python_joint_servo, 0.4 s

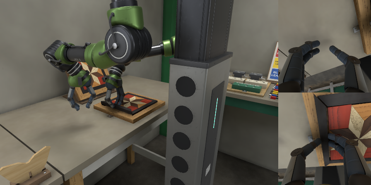R joints -36 -16 95 37 -59 113, 294 8 45, 0 0 -100, -1 -100 0, 15, tips 0 -17 145, 12 16 146, -12 16 146. L joints 3 -16 104 32 -112 57, 315 180 93, 0 0 -100, -58 -81 -1, 25, tips 0 21 145, 12 -21 147, -12 -21 147. Torso joints 838. Base. Camera -352 642 426, 58 -74 -34, -79 -61 -1
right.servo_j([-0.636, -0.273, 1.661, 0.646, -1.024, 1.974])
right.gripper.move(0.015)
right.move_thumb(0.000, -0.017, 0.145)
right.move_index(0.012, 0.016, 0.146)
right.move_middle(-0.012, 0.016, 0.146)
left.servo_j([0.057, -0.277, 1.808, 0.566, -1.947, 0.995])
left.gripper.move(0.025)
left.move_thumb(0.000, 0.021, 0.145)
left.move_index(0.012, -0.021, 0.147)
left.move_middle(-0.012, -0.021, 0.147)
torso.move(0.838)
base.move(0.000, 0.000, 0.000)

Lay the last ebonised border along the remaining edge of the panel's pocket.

right.servo_j([-0.614, -0.283, 1.667, 0.654, -1.035, 1.951])
right.gripper.move(0.000)
right.move_thumb(0.000, -0.010, 0.142)
right.move_index(0.012, 0.009, 0.144)
right.move_middle(-0.012, 0.010, 0.144)
